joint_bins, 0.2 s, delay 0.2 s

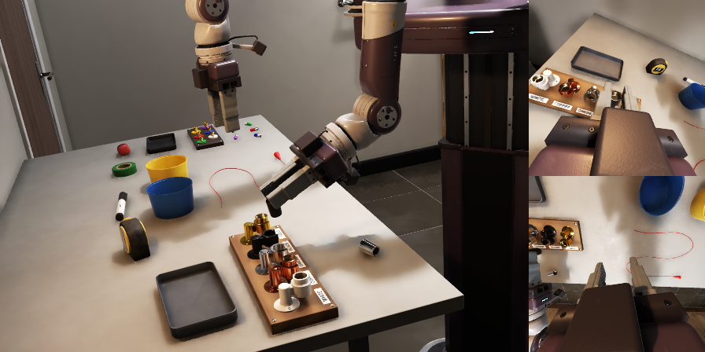R joints 22 25 38 88 0 28 1, 417 -336 1095, 0 0 -100, -40 -92 0, 46. L joints -35 67 23 81 1 -55 8, 536 -142 1020, 74 -50 -45, -50 -86 12, 22. Torso joints 935. Camera 1222 435 1394, -71 -61 -35, -61 78 -13

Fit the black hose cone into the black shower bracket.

128 128 128 128 128 128 128 124 127 137 127 120 129 124 125 0 128
